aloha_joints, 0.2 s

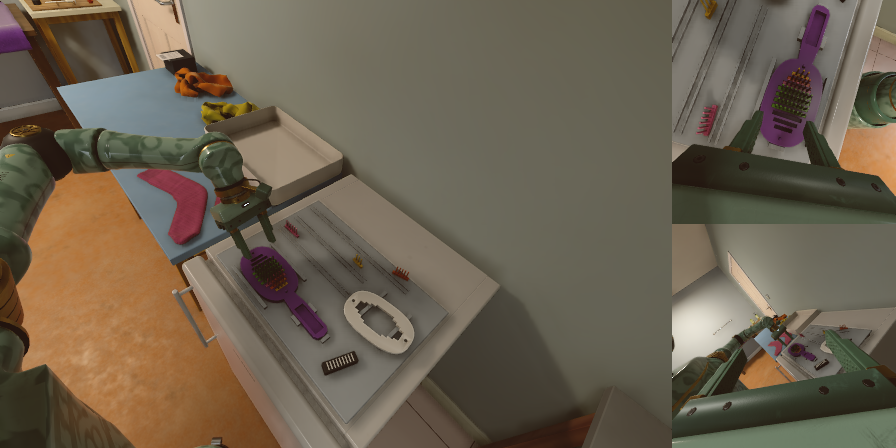R joints 21 56 20 128 -70 70 -29, 384 -196 335, 31 95 -5, 87 -30 -39, 110. L joints 79 82 -74 111 -98 82 -73, 428 371 62, 12 -45 -89, -96 -28 1, 57. Torso joints 276. Camera 300 -51 613, 42 53 -74, 84 -54 10
[1.385, 1.425, -1.296, 1.930, -1.712, 1.436, -1.266, 0.51, 0.372, 0.978, 0.347, 2.227, -1.228, 1.221, -0.509, 1.00, 0.276]

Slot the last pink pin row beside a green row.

[1.367, 1.446, -1.279, 1.968, -1.798, 1.335, -0.897, 0.51, 0.375, 0.979, 0.344, 2.226, -1.227, 1.222, -0.510, 1.00, 0.276]
